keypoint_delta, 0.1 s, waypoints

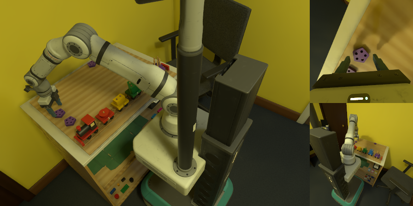R -587 810 724, 0 100 0, 5 0 100, 70. Base. Camera 1620, -6 74 67, 100 9 0

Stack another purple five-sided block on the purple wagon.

R500515500499501500500501500 B500500500
